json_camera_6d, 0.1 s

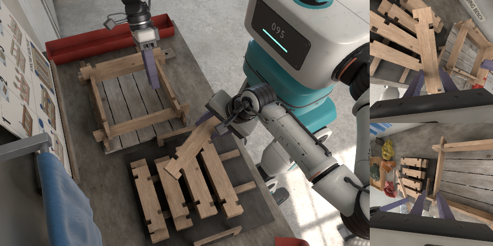R -96 -125 912, 17 87 47, -30 -41 86, 34. L 66 16 884, -37 26 89, -73 -68 -11, 49. Base. Camera 1709, 1 -54 -84
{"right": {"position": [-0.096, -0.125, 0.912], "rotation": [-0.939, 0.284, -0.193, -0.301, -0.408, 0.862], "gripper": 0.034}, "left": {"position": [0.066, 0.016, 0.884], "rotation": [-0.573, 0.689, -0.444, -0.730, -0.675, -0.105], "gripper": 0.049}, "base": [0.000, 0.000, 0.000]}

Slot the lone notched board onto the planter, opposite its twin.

{"right": {"position": [-0.070, -0.102, 0.890], "rotation": [-0.942, 0.276, -0.191, -0.276, -0.312, 0.909], "gripper": 0.034}, "left": {"position": [0.045, -0.001, 0.879], "rotation": [-0.737, 0.565, -0.371, -0.562, -0.817, -0.127], "gripper": 0.039}, "base": [0.000, 0.000, 0.000]}
